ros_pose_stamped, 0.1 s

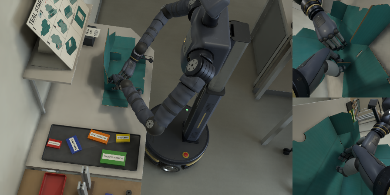R 442 -30 21, 53 1 -85, -1 100 1, 21, tips 15 29 124, 21 66 125, 4 64 126, -12 65 121, -28 67 109. L 483 64 36, 49 1 -87, -3 100 0, 0, tips 16 -39 123, 21 -51 125, 6 -51 124, -12 -51 121, -28 -50 109. Base. Camera 329 1092 1531, -3 -55 -83, -99 -10 10
right_pose: {position: {x: 0.4418, y: -0.0298, z: 0.0205}, orientation: {x: -0.002, y: 0.961, z: 0.006, w: 0.278}}
right_gripper: {position: 0.0214}
right_thumb: {thumb_x: 0.0148, thumb_y: 0.0287, thumb_z: 0.1244}
right_index: {index_x: 0.0212, index_y: 0.0656, index_z: 0.1255}
right_middle: {middle_x: 0.0043, middle_y: 0.0645, middle_z: 0.1256}
right_ring: {ring_x: -0.0124, ring_y: 0.0654, ring_z: 0.1214}
right_little: {little_x: -0.0277, little_y: 0.0671, little_z: 0.1092}
left_pose: {position: {x: 0.4828, y: 0.0642, z: 0.0364}, orientation: {x: -0.013, y: 0.967, z: 0.002, w: 0.253}}
left_gripper: {position: 0.0000}
left_thumb: {thumb_x: 0.0158, thumb_y: -0.0392, thumb_z: 0.1233}
left_index: {index_x: 0.0215, index_y: -0.0508, index_z: 0.1254}
left_middle: {middle_x: 0.0057, middle_y: -0.0508, middle_z: 0.1236}
left_ring: {ring_x: -0.0121, ring_y: -0.0508, ring_z: 0.1210}
left_little: {little_x: -0.0277, little_y: -0.0498, little_z: 0.1090}
base: {forward: 0.0000, left: 0.0000, turn_left: 0.000}

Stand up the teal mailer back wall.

right_pose: {position: {x: 0.4331, y: -0.0414, z: 0.0484}, orientation: {x: -0.012, y: 0.961, z: 0.003, w: 0.277}}
right_gripper: {position: 0.0296}
right_thumb: {thumb_x: 0.0149, thumb_y: 0.0269, thumb_z: 0.1244}
right_index: {index_x: 0.0222, index_y: 0.0771, index_z: 0.1271}
right_middle: {middle_x: 0.0043, middle_y: 0.0661, middle_z: 0.1256}
right_ring: {ring_x: -0.0124, ring_y: 0.0670, ring_z: 0.1214}
right_little: {little_x: -0.0277, little_y: 0.0687, little_z: 0.1092}
left_pose: {position: {x: 0.4847, y: 0.0692, z: 0.0283}, orientation: {x: -0.018, y: 0.969, z: 0.006, w: 0.246}}
left_gripper: {position: 0.0003}
left_thumb: {thumb_x: 0.0220, thumb_y: -0.0744, thumb_z: 0.1039}
left_index: {index_x: 0.0187, index_y: -0.0303, index_z: 0.1150}
left_middle: {middle_x: 0.0051, middle_y: -0.0413, middle_z: 0.1189}
left_ring: {ring_x: -0.0121, ring_y: -0.0478, ring_z: 0.1200}
left_little: {little_x: -0.0271, little_y: -0.0481, little_z: 0.1086}
base: {forward: -0.0001, left: 0.0000, turn_left: 0.000}
